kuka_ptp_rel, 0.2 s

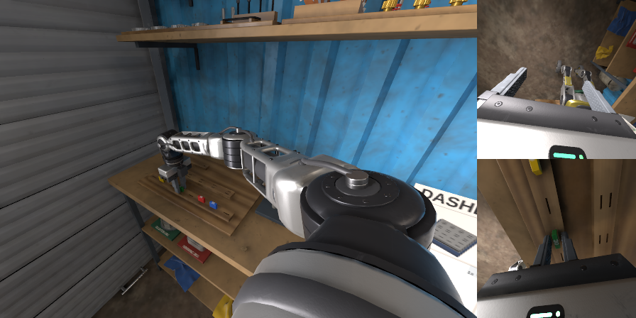R joints 73 40 -80 43 -98 80 3, 566 -406 38, 0 0 -100, 0 -100 0, 21. L joints -9 127 29 112 130 -90 35, 340 300 354, 0 0 -100, 0 -100 0, 110. Torso joints 461. Base. Head -58 32. Camera 87 -76 506, 45 -72 -53, -85 -53 0

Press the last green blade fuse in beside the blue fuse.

R: PTP_REL {A1 0.03, A2 -0.10, A3 -0.01, A4 -0.17, A5 0.01, A6 0.05, A7 -0.08}
R: GRIP(0.0)
